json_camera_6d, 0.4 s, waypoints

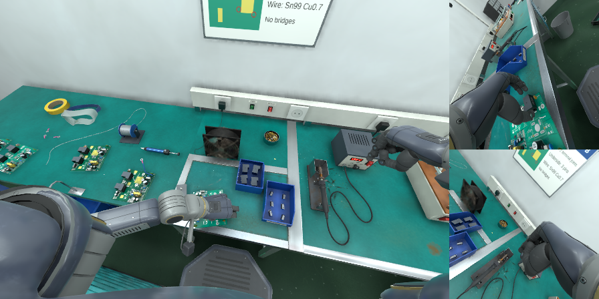R 372 19 442, -5 41 91, -25 -89 39, 0, tips 21 44 80, 17 46 124, 6 43 74, -10 40 66, -22 39 60. L -7 234 629, 6 43 90, -99 13 0, 47, tips 16 -16 125, 24 -77 125, 6 -77 125, -10 -40 66, -22 -39 60. Base. Head 10 54. Camera 681, 0 -59 -81
{"right": {"position": [0.372, 0.019, 0.442], "rotation": [-0.968, 0.205, -0.148, -0.248, -0.887, 0.390], "gripper": 0.000, "thumb": [0.021, 0.044, 0.080], "index": [0.017, 0.046, 0.124], "middle": [0.006, 0.043, 0.074], "ring": [-0.010, 0.040, 0.066], "little": [-0.022, 0.039, 0.060]}, "left": {"position": [-0.007, 0.234, 0.629], "rotation": [0.121, 0.893, -0.433, -0.991, 0.134, -0.001], "gripper": 0.047, "thumb": [0.016, -0.016, 0.125], "index": [0.024, -0.077, 0.125], "middle": [0.006, -0.077, 0.125], "ring": [-0.010, -0.040, 0.066], "little": [-0.022, -0.039, 0.060]}, "base": [0.000, 0.000, 0.000], "head": [0.176, 0.942]}

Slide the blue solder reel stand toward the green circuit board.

{"right": {"position": [0.372, 0.020, 0.441], "rotation": [-0.968, 0.206, -0.147, -0.248, -0.887, 0.390], "gripper": 0.000, "thumb": [0.021, 0.044, 0.081], "index": [0.017, 0.048, 0.124], "middle": [0.006, 0.043, 0.075], "ring": [-0.010, 0.040, 0.067], "little": [-0.023, 0.038, 0.060]}, "left": {"position": [-0.007, 0.213, 0.600], "rotation": [0.122, 0.893, -0.433, -0.991, 0.135, 0.000], "gripper": 0.046, "thumb": [0.015, -0.016, 0.125], "index": [0.024, -0.077, 0.125], "middle": [0.006, -0.077, 0.125], "ring": [-0.010, -0.040, 0.066], "little": [-0.021, -0.039, 0.059]}, "base": [0.000, 0.000, 0.000], "head": [0.176, 0.942]}
